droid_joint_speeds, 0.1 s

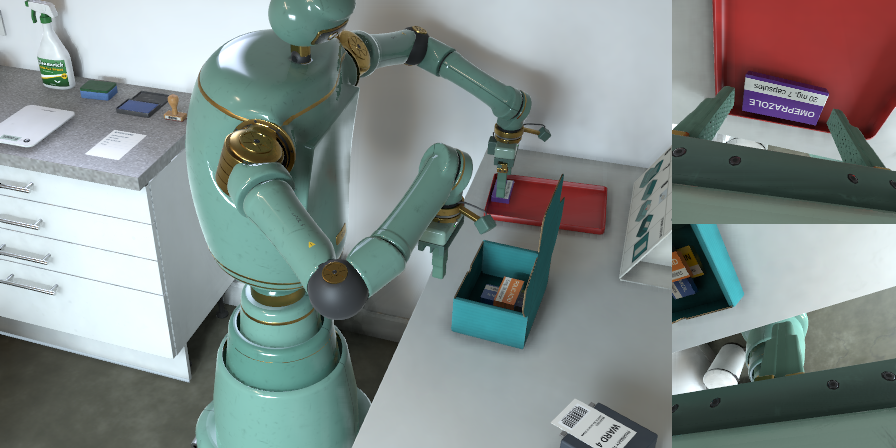R joints 80 44 -64 123 138 -138 133, 406 -185 213, 0 -1 -100, -10 -100 1, 0. L joints 49 74 -59 100 101 -90 53, 421 452 40, 0 1 -100, 4 -100 -1, 101. Torso joints 303. Base. Camera 666 -1429 1153, -29 78 -55, 94 33 -2

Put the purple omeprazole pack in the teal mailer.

[0.00, 0.00, 0.00, 0.00, 0.00, 0.00, 0.00, 1.00, -0.09, -0.10, -0.03, -0.13, -0.14, 0.15, -0.08, 0.08, 0.000, 0.000, 0.000, 0.00]
